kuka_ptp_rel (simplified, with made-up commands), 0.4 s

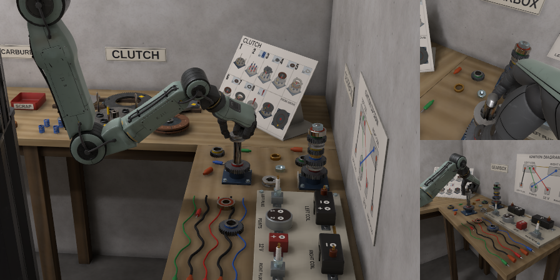R joints 3 5 120 17 -86 17, 589 75 1032, 5 41 -91, 99 -12 -1, 26, tips 21 25 149, 20 86 150, 8 54 76, -14 52 67. Torso joints 752. Base. Camera 312 -1552 1786, 11 90 -42, 99 -12 -1

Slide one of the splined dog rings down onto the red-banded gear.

PTP_REL {A1 0.00, A2 -3.53, A3 -6.62, A4 0.55, A5 9.70, A6 -3.09}
GRIP(11.1)
